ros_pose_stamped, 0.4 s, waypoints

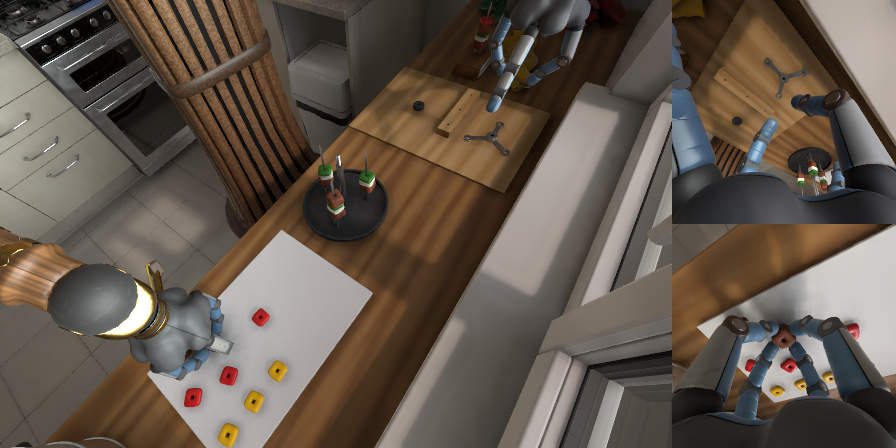R 612 -463 34, 0 0 -100, 86 51 0, 30, tips 0 -25 180, 24 0 179, 0 25 180, -25 0 179. L 675 366 199, 0 0 -100, 98 20 0, 36, tips 0 28 179, 146 0 157, 0 -28 179, -146 0 157. Camera 904 -294 637, -44 26 -86, 66 74 -11
right_pose: {position: {x: 0.6120, y: -0.4629, z: 0.0341}, orientation: {x: -0.496, y: -0.869, z: 0.000, w: 0.001}}
right_gripper: {position: 0.0299}
right_thumb: {thumb_x: 0.0000, thumb_y: -0.0245, thumb_z: 0.1796}
right_index: {index_x: 0.0243, index_y: 0.0005, index_z: 0.1795}
right_middle: {middle_x: -0.0004, middle_y: 0.0249, middle_z: 0.1796}
right_ring: {ring_x: -0.0247, ring_y: -0.0002, ring_z: 0.1795}
left_pose: {position: {x: 0.6752, y: 0.3660, z: 0.1985}, orientation: {x: 0.633, y: 0.774, z: 0.001, w: 0.002}}
left_gripper: {position: 0.0362}
left_thumb: {thumb_x: 0.0000, thumb_y: 0.0280, thumb_z: 0.1792}
left_index: {index_x: 0.1457, index_y: -0.0001, index_z: 0.1574}
left_middle: {middle_x: 0.0002, middle_y: -0.0277, middle_z: 0.1790}
left_ring: {ring_x: -0.1459, ring_y: 0.0001, ring_z: 0.1573}

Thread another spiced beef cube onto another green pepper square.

right_pose: {position: {x: 0.6122, y: -0.4617, z: 0.0399}, orientation: {x: -0.496, y: -0.869, z: 0.000, w: 0.001}}
right_gripper: {position: 0.0126}
right_thumb: {thumb_x: 0.0000, thumb_y: -0.0188, thumb_z: 0.1753}
right_index: {index_x: 0.0142, index_y: -0.0005, index_z: 0.1744}
right_middle: {middle_x: -0.0004, middle_y: 0.0167, middle_z: 0.1744}
right_ring: {ring_x: -0.0146, ring_y: -0.0002, ring_z: 0.1744}
left_pose: {position: {x: 0.6752, y: 0.3659, z: 0.1986}, orientation: {x: 0.633, y: 0.774, z: 0.001, w: 0.002}}
left_gripper: {position: 0.0359}
left_thumb: {thumb_x: 0.0000, thumb_y: 0.0279, thumb_z: 0.1792}
left_index: {index_x: 0.1458, index_y: -0.0001, index_z: 0.1573}
left_middle: {middle_x: 0.0002, middle_y: -0.0278, middle_z: 0.1790}
left_ring: {ring_x: -0.1460, ring_y: 0.0001, ring_z: 0.1572}
